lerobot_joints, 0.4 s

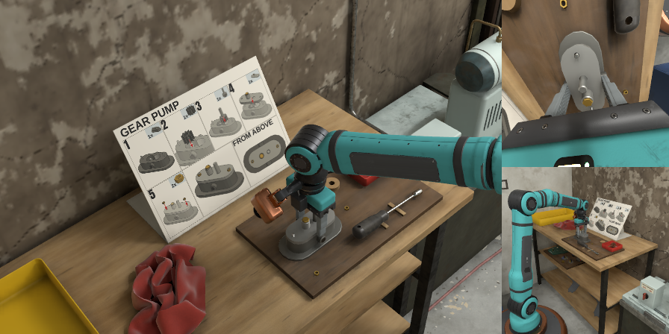R joints -1 5 101 0 73 -70, 704 13 68, 0 0 -100, -95 33 0, 58. Camera 241 895 1190, 42 -60 -69, -85 -52 -7
{"j1.pos": -1.3, "j2.pos": 5.4, "j3.pos": 101.2, "j4.pos": -0.2, "j5.pos": 73.2, "j6.pos": -69.7, "grip.pos": 53}

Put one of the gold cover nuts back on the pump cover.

{"j1.pos": -1.2, "j2.pos": 5.3, "j3.pos": 101.4, "j4.pos": 0.2, "j5.pos": 72.8, "j6.pos": -69.9, "grip.pos": 65}
